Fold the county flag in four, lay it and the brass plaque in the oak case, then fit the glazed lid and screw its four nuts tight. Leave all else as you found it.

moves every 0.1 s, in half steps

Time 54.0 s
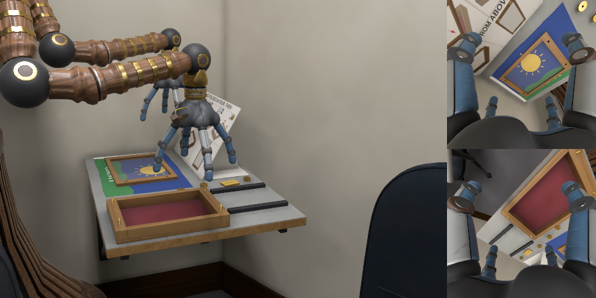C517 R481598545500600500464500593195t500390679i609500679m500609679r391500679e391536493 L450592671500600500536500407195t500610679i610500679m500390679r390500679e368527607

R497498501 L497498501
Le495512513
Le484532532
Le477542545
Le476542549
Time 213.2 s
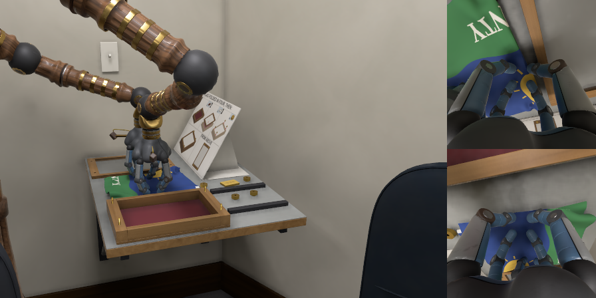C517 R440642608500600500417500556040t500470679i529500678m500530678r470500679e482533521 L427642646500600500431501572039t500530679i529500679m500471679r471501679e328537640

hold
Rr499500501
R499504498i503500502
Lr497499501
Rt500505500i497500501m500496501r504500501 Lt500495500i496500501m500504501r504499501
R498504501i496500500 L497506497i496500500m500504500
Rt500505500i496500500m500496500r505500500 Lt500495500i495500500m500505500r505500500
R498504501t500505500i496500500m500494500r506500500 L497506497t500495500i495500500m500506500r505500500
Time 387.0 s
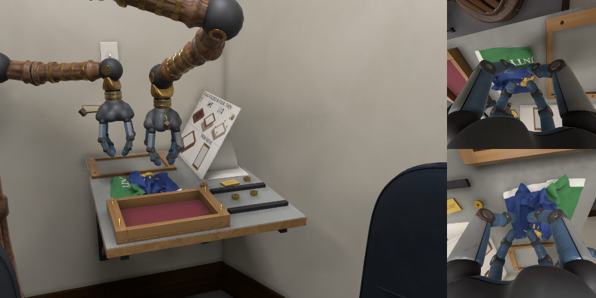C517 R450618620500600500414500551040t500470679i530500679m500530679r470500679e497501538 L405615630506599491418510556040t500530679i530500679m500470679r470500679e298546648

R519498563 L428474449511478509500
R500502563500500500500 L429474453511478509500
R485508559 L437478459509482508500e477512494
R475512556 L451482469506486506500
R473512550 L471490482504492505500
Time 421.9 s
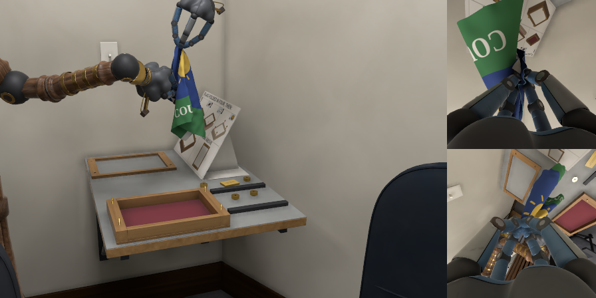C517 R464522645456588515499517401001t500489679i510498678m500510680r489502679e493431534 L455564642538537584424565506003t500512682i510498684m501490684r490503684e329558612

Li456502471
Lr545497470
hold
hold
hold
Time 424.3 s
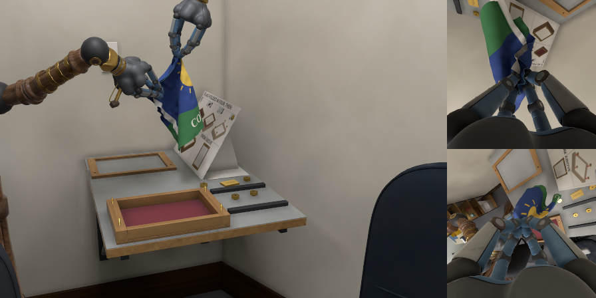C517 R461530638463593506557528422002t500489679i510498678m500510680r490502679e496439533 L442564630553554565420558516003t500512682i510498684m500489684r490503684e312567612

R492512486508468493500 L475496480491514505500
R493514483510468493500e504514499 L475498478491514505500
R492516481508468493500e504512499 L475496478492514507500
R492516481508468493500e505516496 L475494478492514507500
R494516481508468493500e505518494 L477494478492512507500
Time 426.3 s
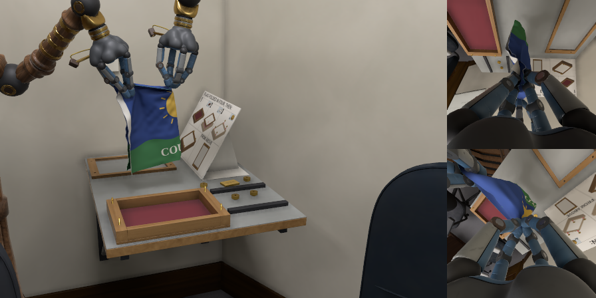C517 R457553619480598494591520537002t500489679i511497678m502510680r491503679e499455527 L423558605534592517412526539003t500512682i510497684m500489684r490503684e321552629

R492520481505470496500 L483490480488510516500e518442553
R494510487503480497500 L490492486491506511500e511466530
L494496494
L497498497498502501500
R498498499
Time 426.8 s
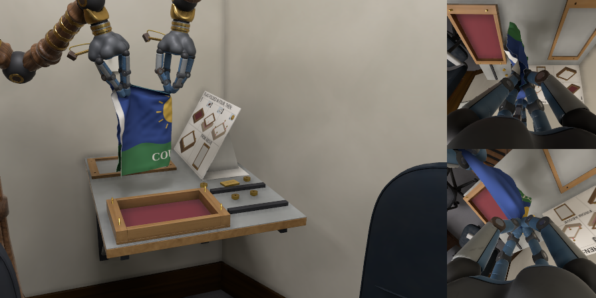C517 R457557616484598494583517553002t500489679i511497678m502510680r491503679e499456525 L420557602526596510411519542003t500512682i510497684m500489684r490503684e323544636

hold
hold
hold
hold
hold
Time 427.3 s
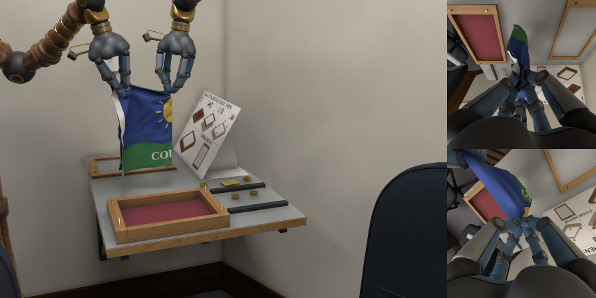C517 R457557616483598494583517553002t500489679i511497678m502510680r491503679e499456525 L420557602526596509412520543003t500512682i510497684m500489684r490503684e323544636

hold
hold
hold
hold
hold
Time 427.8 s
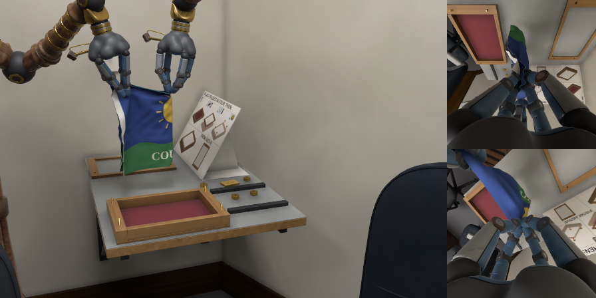C517 R457557616483598494583517553002t500489679i511497678m502510680r491503679e499456525 L420557602526596509412520543003t500512682i510497684m500489684r490503684e323544636

hold
hold
hold
hold
hold
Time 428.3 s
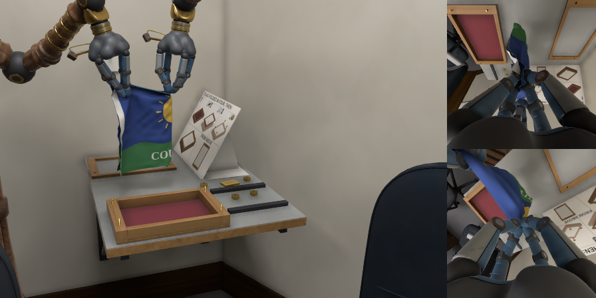C517 R457557616483598494583517553002t500489679i511497678m502510680r491503679e499456525 L420557602526596509412520543003t500512682i510497684m500489684r490503684e323544636

hold
hold
hold
hold
hold
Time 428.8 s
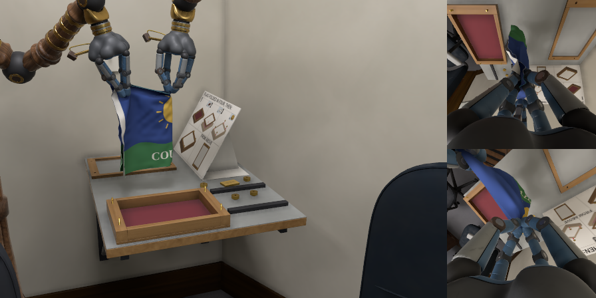C517 R457557616483598494583517553002t500489679i511497678m502510680r491503679e499456525 L420557602526596509412520543003t500512682i510497684m500489684r490503684e323544636

R500508500499504498500 L498508499501500504500
R504518501499506498500 L500518500500500508500e510488505
R505522503501508498500 L502522499501500510500e512484507
R507520502501508496500 L502520501501500510500e514486504
R506520500501508496500 L500520500501500510500e513488502
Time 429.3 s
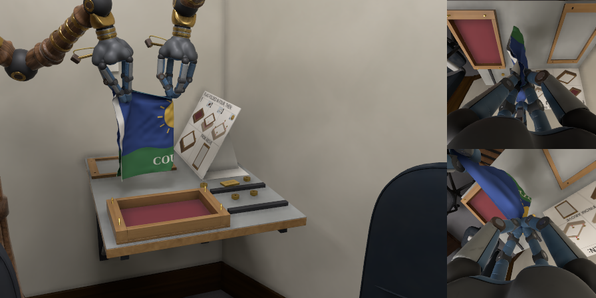C517 R458561616484599495586516549002t500489679i511497678m502510680r491503679e500458526 L421561602520597510411514543003t500512682i510497684m500489684r490503684e326542637

R504520501501508496500 L498520499501500510500e512488505
R504520501501508496500 L499520498501500510500e512484507
R505518503499508496500 L499518498500500508500m500545470e512482507
R504512501 L498510499e508488506
L495502497501500502500
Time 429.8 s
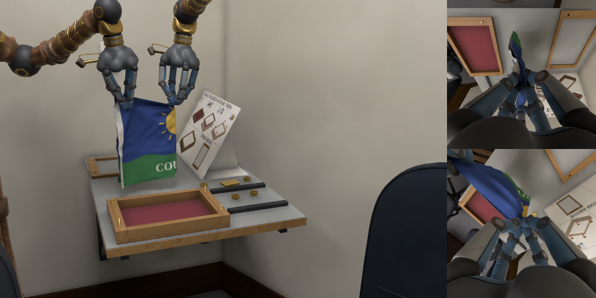C517 R460567617487599494590515542002t500489679i511497678m502510680r491503679e500461528 L422567603511599511410506542003t500511682i510497684m500488684r490503684e328539638

L495498497
hold
hold
hold
hold
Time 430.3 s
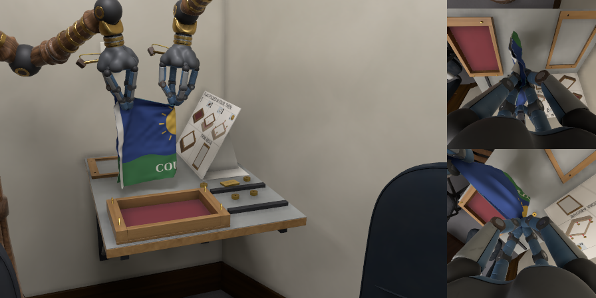C517 R460567617487599495590514542002t500489679i511497678m502510680r491503679e500461528 L422567603511599511410505542003t500511682i510497684m500488684r490503684e329538638

hold
hold
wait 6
R506508486501504498500 L501512483e507490502
R514520471501506498500 L509526468498500501500e514480506
R517524461501508498500 L513530460e519476507
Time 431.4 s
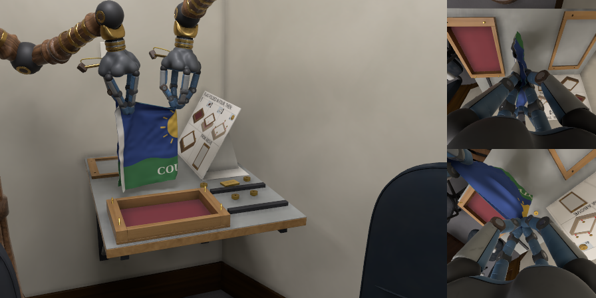C517 R461570614487599495591514540002t500489679i511497678m502510680r491503679e500462525 L423570600510599511409505542003t500511682i510497684m500488684r490503684e330536639

R517526461501508496500 L512532459498500501500e520476504
R517528461501508496500 L512532459e520476504
R516530462499506496500 L511534461496500499500e519480500
R516534457 L511536459494500500500e518494490
R518538455497500497500 L511540455494500500500e516510478
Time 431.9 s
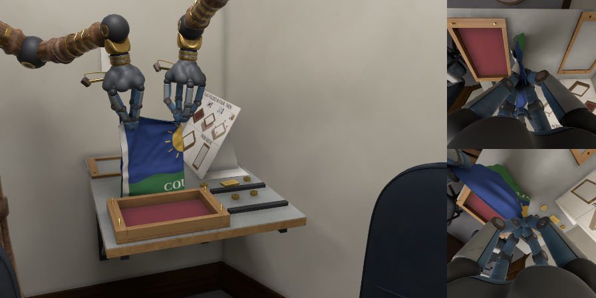C517 R467580602489599495593512535002t500489679i511497678m502510680r491503679e499465515 L428581588509599508409505542003t500511682i510497684m500488684r490503684e335532639

R519540452497500497500 L513542452494500500500
R517540453495500497500 L512542450494502500500
R517540453494500495500 L513542452494502500500
R518540455 L511540453495500497500
R517540453497500497500e496512480 L511540453495500497500e505512482
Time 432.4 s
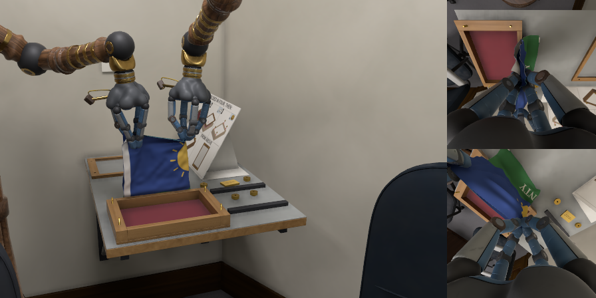C517 R471591590491599491593512534002t500489679i511497678m502510680r491503679e498470508 L433593576509600503409507542003t500511682i510497684m500488684r490503684e339536631

R517540453495500497500 L511542453494502500500e514512471
R518540455494500495500 L511542455494500500500
R517540453 L512540450494500500500
R518538450495500497500 L513538448494502500500
R520532448495500497500 L513534448496502499500
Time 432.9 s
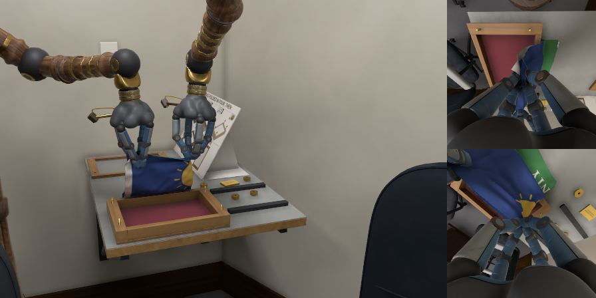C517 R476603577492599486593512534002t500489679i511497678m502510680r491503679e496473502 L437604563508600498410508542003t500511682i510497684m500488684r490503684e343540622

R520524450497500497500 L513524448495500497500
R518514451 L512516450e517510461
R517506453 L510508451e521506460
R517500453 L510502451
R518496455 L513496452
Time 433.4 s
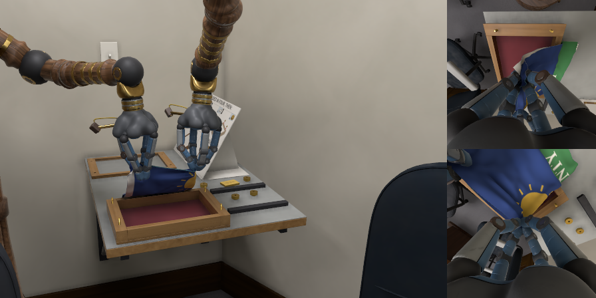C517 R481606564492599485593512534002t500489679i511497678m502510680r491503679e493473493 L442607550509600496410510541003t500511682i510497684m500488684r490503684e348541613

R518494455e489482470 L513496452
R518492455 L513494452
R518492455499498498500 L513494452
R517494453 L510494451
R518492455499500498500e486482475 L510492451
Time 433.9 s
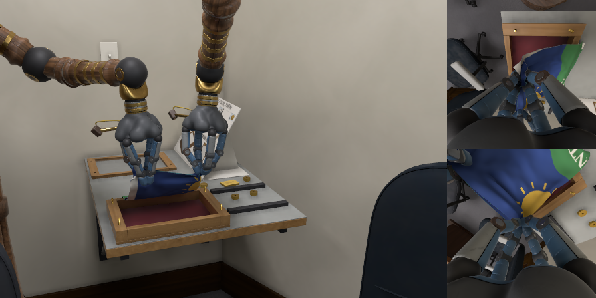C517 R485605553493599485593512534002t500489679i511497678m502510680r491503679e489468484 L446607539509600496410510541003t500511682i510497684m500488684r490503684e355538604

R516492457e492464486 L511494453
R516492462e496458501 L510494457
R509492476e500470506 L504494474
Re502490506
hold
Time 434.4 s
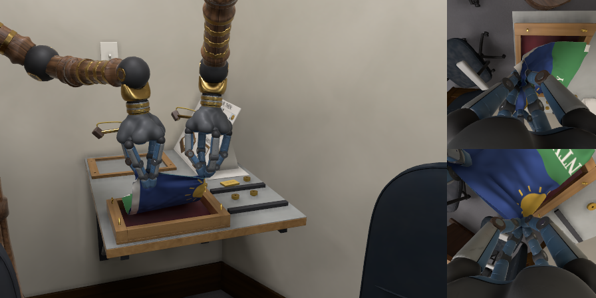C517 R488604545493599485593512534002t500489679i511497678m502510680r491503679e488460483 L449606532509599496410510541003t500511682i510497684m500488684r490503684e359536598

R500498500
hold
hold
hold
hold
hold
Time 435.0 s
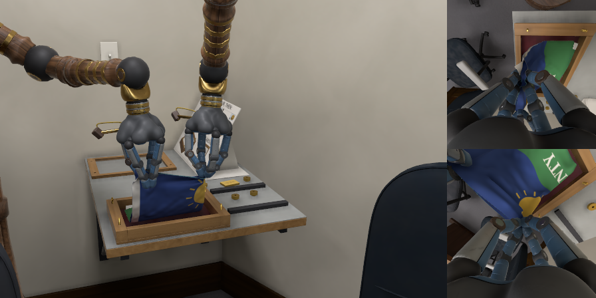C517 R488604545493599485593512534002t500489679i511497678m502510680r491503679e488460483 L449606532509599496410510541003t500511682i510497684m500488684r490503684e359537598

R502508499 L495510497
R502522499499502498500 L494520495
R499528504499504498500 L494526500499500498500
R495526512501506498500 L490526509
R489522526503506497500 L482522524497500497500
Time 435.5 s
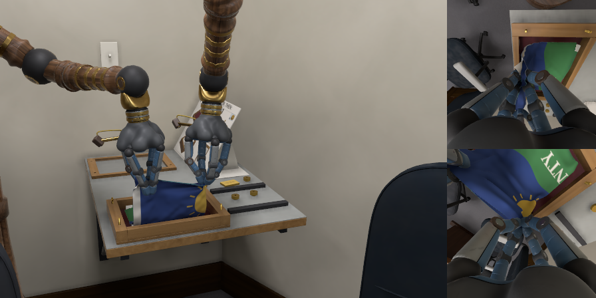C517 R487610547493599485594512531002t500489679i511497678m502510680r491503679e489466484 L448612533510599496410511541003t500511682i510497684m500488684r490503684e357539598

R483518541505506494500 L480518537
R481516548505508494500 L478520544495502497500e471516534
R481518548506508494500 L475520543493502498500
R483522547506508494500e509538522 L477522542493500498500
R482524545507508496500e508536520 L479524540496500499500
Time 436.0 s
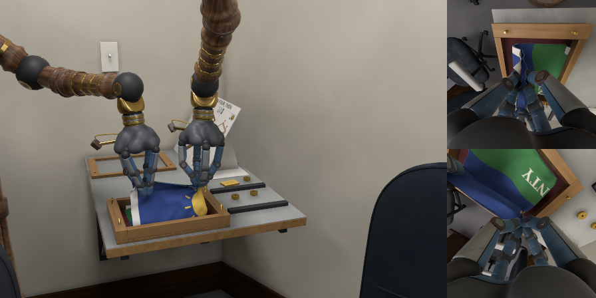C517 R483616558495599489597507525002t500489679i511497678m503510680r491503679e491475489 L444617544513599491410516541003t500511682i510497684m500488684r490503684e348545608

R486526542507510496500 L478526538496500499500
R486528538506512494500 L479528536493500498500
R486530536508514493500 L481532533493500498500
R488530535508514493500 L482534531493500498500
R487532533509512495500 L482536529493502498500
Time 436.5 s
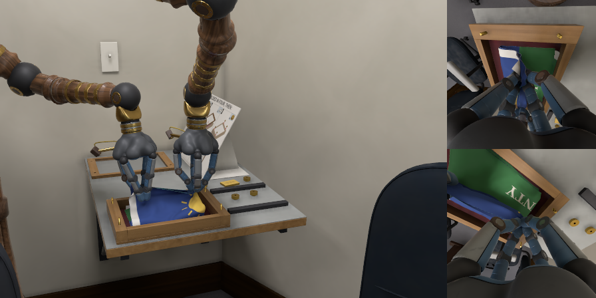C517 R479624568498600495599503514002t500489679i511497678m503510679r491503678e491488492 L441625554515598485410519540003t500511682i510497684m500488684r490503684e338551613

R489534533509512495500 L482534529495502497500
R492530528506510494500 L484530524495500497500
R492522523505508494500 L487526519496500499500e485506507
R495518518503506497500 L487522512e491502505
R496518516 L487518512e490504503
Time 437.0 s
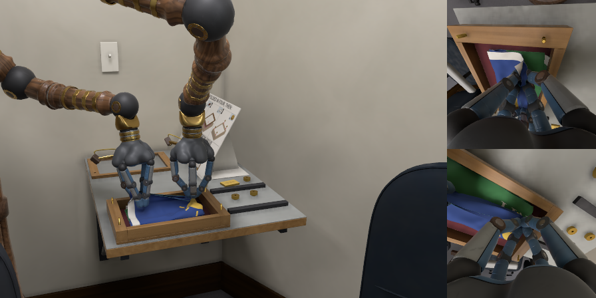C517 R476632575500600499600500506002t500489679i511497678m503510679r491503678e490499494 L438633561516597482411522540003t500511682i510497684m500488684r490503684e332554616

R496518516501504498500 L488520510498500499500e490506501
R496516516501504498500 L488518510e491506499
R499508509 L489510505
L494504500
hold
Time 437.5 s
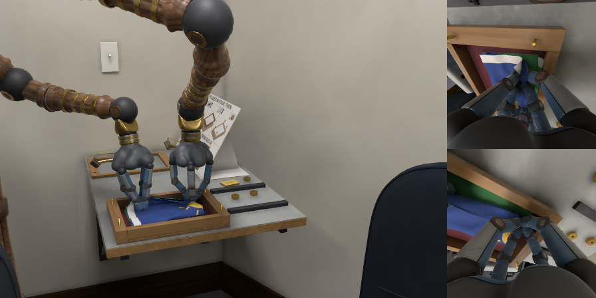C517 R475636578500600500600500505002t500489679i511497678m503510679r491503678e489503496 L437637564517597481411523539003t500511682i510497684m500488684r490503684e329556616

hold
R506476494498498501500 L496476487502500501500
R509454487496494501500e513452496 L500454479505500503500
R511444482496490501500e514442498 L503444474505502503500
R511446480497490503500e510444493 L502444472505502503500
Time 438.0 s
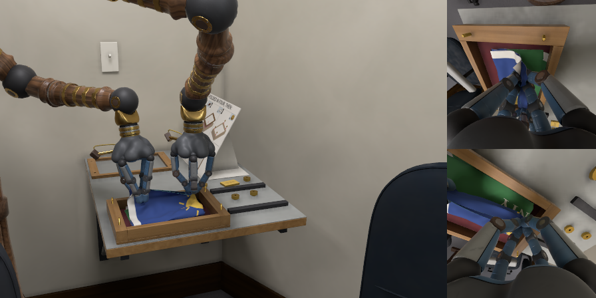C517 R477627575498600497599502510002t500489679i511497678m503510679r491503678e491495495 L439628560515597484411521540003t500511682i510497684m500488684r490503684e332553616

R511446476495490504500e510440491 L503446470507500504500
R514448471495488504500 L507448467507500504500
R517450466497488503500 L509450460507500502500
R517452461497488503500 L509452455507500502500
R518456457494486502500 L508458451507500504500
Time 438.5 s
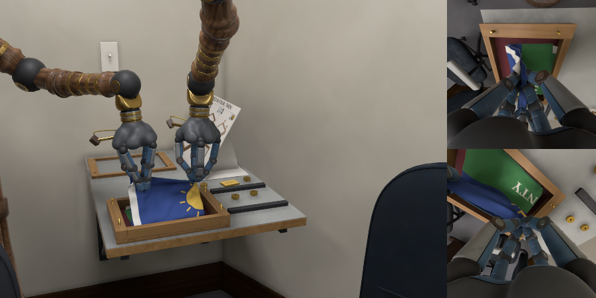C517 R480614566495600493598506521002t500489679i511497678m503510679r491503678e492480491 L442615551513599491410516541003t500511682i510497684m500488684r490503684e342547613

R520464454494486502500 L512464450506500505500
R519476452496490501500e493460483 L511476448505500503500e546470467
R520488450496494501500 L513488448
R520498450496496499500 L513496448502500501500
R519506452496494499500 L512502450502500501500
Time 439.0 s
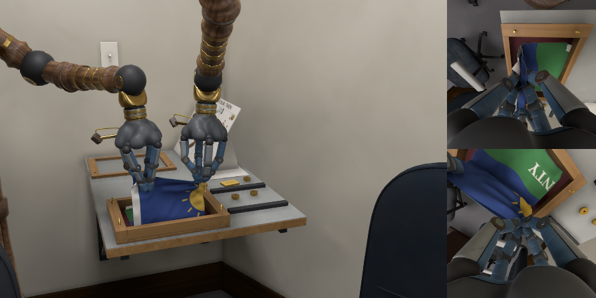C517 R485611553494599489596509528002t500489679i511497678m503510679r491503678e490470485 L446611538510599495410512541003t500511682i510497684m500488684r490503684e353541604

R519508452496494499500 L512506450
R517510459496496499500 L509510455502500499500
R507516483497498497500 L500516479499502498500
R498522507499502496500 L491520505497502497500
R492522521 L487522519495500497500
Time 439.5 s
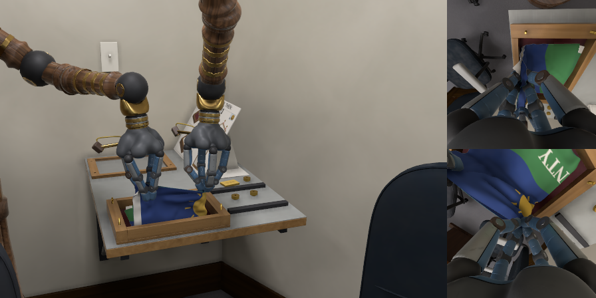C517 R487616547495599486595509529002t500489679i511497678m503510679r491503678e489472483 L448616533511599494410513542003t500511682i510497684m500488684r490503684e356541598

R491522526499502496500e512526526 L486522521493500498500
R493522525501502496500 L486522521493500498500
R492520523 L485520519495500497500
R495510512501502498500 L488512508
R499500504
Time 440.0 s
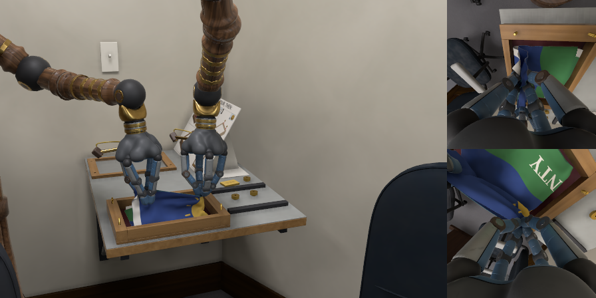C517 R485621553496599486596508527002t500489679i511497678m503510679r491503678e491479488 L446621538513599490410516541003t500511682i510497684m500488684r490503684e350545602

hold
hold
R501498502
hold
hold
R495508516503504497500 L490508514493502498500
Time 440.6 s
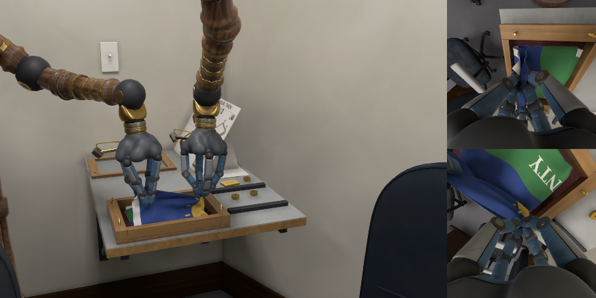C517 R485621553496599486596508526002t500489679i511497678m503510679r491503678e491479488 L446621538513599490410516541003t500511682i510497684m500488684r490503684e350545602

R488518531505508496500 L483520528488502495500
R484520538505510494500 L479526536488500495500
R484520538506510494500 L482524537488500495500e463522528
R486520538506510494500 L482524537486500496500
R486520536506510494500 L481522535486500496500
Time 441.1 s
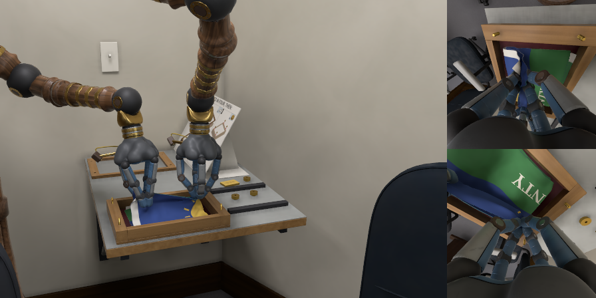C517 R481627562498600490598504518002t500489679i511497678m503510679r491503678e491489491 L443627548517596479411524539003t500511682i510497684m500488684r490503684e339552610

R485518534507510496500e501530516 L481520533488502495500
R487516533507510496500e500528513 L482518531491502497500
R489514533507508496500e496532507 L484516530491500497500
R487512533507508496500 L484514530491500497500
R487512533507508496500 L482514531491500497500
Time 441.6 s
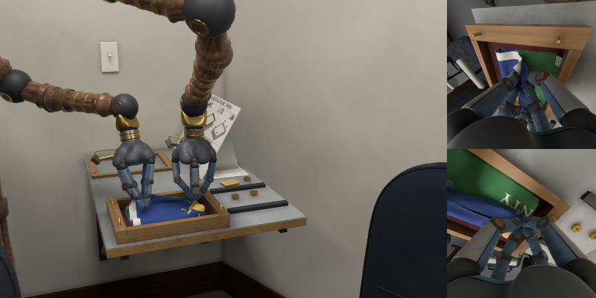C517 R478632572500600496600500509001t500489679i511497678m503510679r491503678e490497493 L440632557520593469412531537003t500511682i510497684m500488684r490503684e328557614

R487512533507508496500 L482514529491500497500
R489510533507510496500 L482512529491502497500
R490510530507508496500 L485512526491502497500
R493506519 L490506516
R498500507502502499500 L493502504
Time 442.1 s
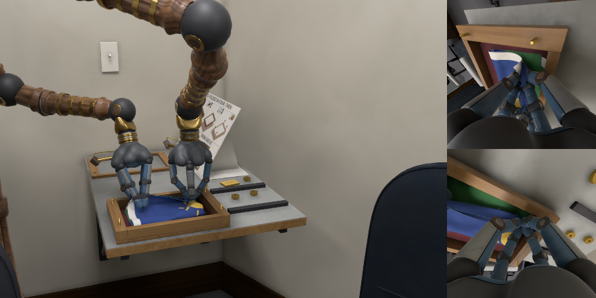C517 R475635579502600500600498503000t500489679i511497678m504509679r491504678e488505495 L438635564523590463414536535003t500511682i510497684m500488684r490503684e321560616

hold
hold
hold
hold
hold
R505474488496494499500 L498476488502500499500
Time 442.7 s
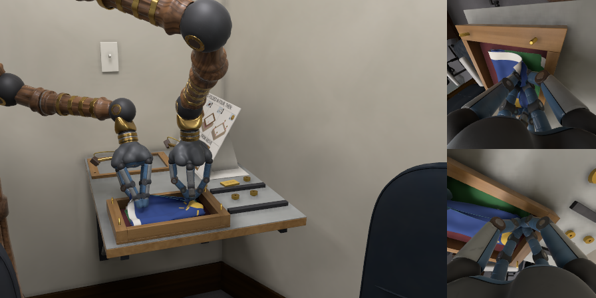C517 R475635579501600500600499503000t500489679i511497678m504509679r491504678e488505495 L437635564522590463413536535003t500511682i510497684m500488684r490503684e321560616

R508450479490490501500 L501452477504500501500
R511438474486488502500e524432516 L504438472507500502500e528478508
R512438471485486505500e523430520 L505438469507498502500e534476508
R512436471485486505500e520430517 L507436469506500500500
R512436471484486503500 L507436469506500500500
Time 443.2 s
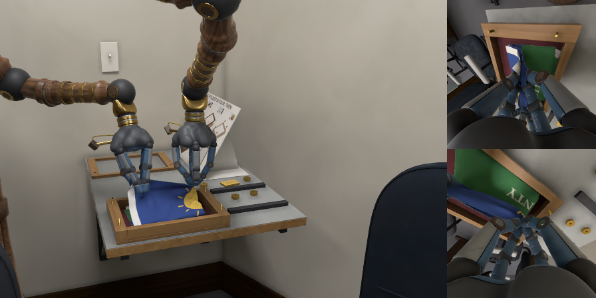C517 R478619571499599488599503515000t500489679i511497678m504509679r491504678e493488497 L440619557522592469413533536003t500511682i510497684m500488684r490503684e327556618

R512434469484486503500 L507434467504500501500
R512434465484488503500 L508434464
R513430460485490500500 L511432459498500499500
R516428457485490498500e502428501 L513430454495500497500e519486494
R516426455484490496500e499426502 L513428452495500497500e540472494
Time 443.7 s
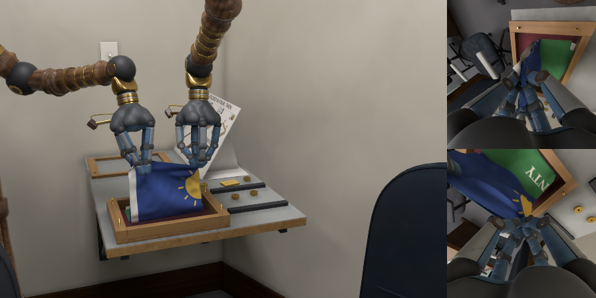C517 R482601560501597474597506526000t500489679i511497678m504509679r491504678e495470498 L444601546523592468413534536003t500511682i510497684m500488684r490503684e335551617

R516426455484492496500e496430501 L515428454496500499500
R517426453485492498500e492428494 L515428454493502498500
R517426453485492498500e489430499 L513430452493502498500
R515430454484492496500 L513430452493500498500
R515434454484492496500 L513434452493500496500
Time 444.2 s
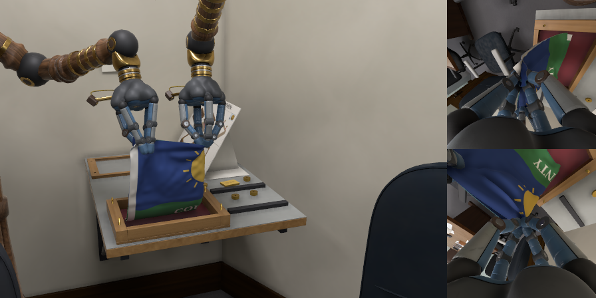C517 R487582548506592462594507532000t500489679i511497678m504509679r491504678e492451496 L448582533524590464414537534003t500511682i510497684m500488684r490503684e345543615

R516440455489494497500 L513442454
R514448458491498499500 L512452457
R514454458491500499500 L512456457
R514458458493500498500 L512456459
R513460460493500498500e481458487 L511460461
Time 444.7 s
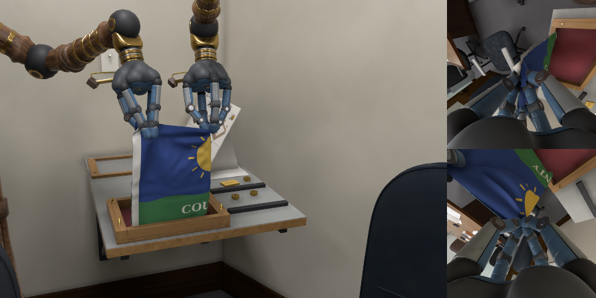C517 R491570536508589456594508533000t500489679i511497678m504509679r491504678e486438491 L453569522525589463414538534003t500511682i510497684m500488684r490503684e354536609

R511466467495500497500 L508470466
R501496489497498497500 L500498487
R493528511498498499500 L492528509
R490544522 L488546522e478522511
R491546524 L489548524e479520513
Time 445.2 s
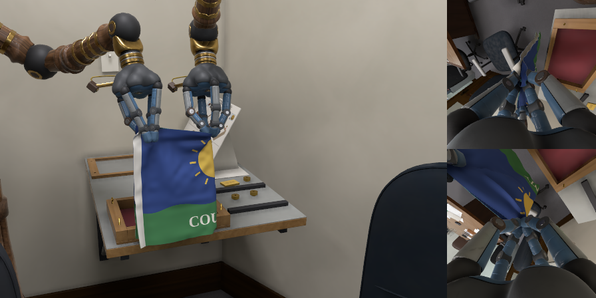C517 R491574536509588453594508533000t500489679i511497678m504509679r491504678e488439493 L453574522525589463414538534003t500511682i510497684m500488684r490503684e355537608

R491546524 L487548525500500500500
R487544525 L485548526
R484546530502500499500 L482550531504500501500
R484550536504500499500e522554531 L480552537509500503500
R483550541504500501500e520556538 L481552541509500503500
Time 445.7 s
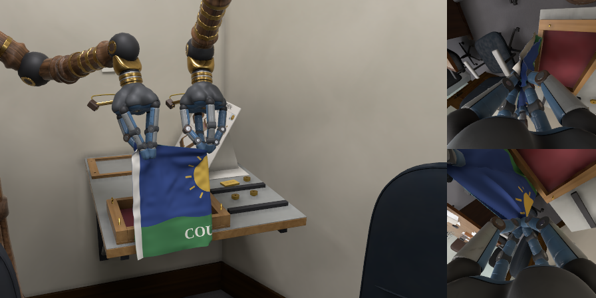C517 R488588545508589454594508533000t500489679i511497678m504509679r491504678e494453501 L449587531523591466414536536003t500511682i510497684m500488684r490503684e348543611

R482550545504500501500e519554534 L480554544509500503500
R480550546504500501500e516558539 L479554546509498503500
R480548546504500501500e514554538 L478550544509500503500
R479540546506498500500 L477544547510500505500
R479530548 L478534551510500505500
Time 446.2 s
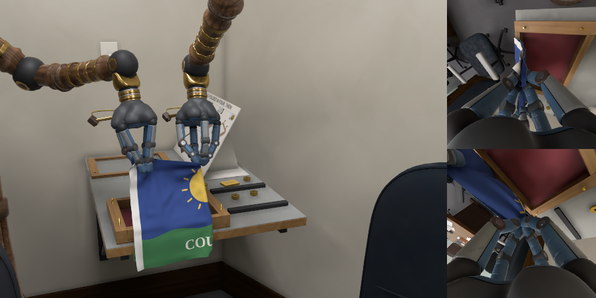C517 R483601558507590457594508533000t500489679i511497678m504509679r491504678e498468511 L444600544520594474412530538003t500511682i510497684m500488684r490503684e341547615

R481520548504500501500 L478524551509498503500
R481512548504500501500 L477514549509498503500
R481504548506500500500 L477508549509500503500
R479500548506500500500 L477504547509500503500e491490524
R480500546504500501500 L477500547509500503500
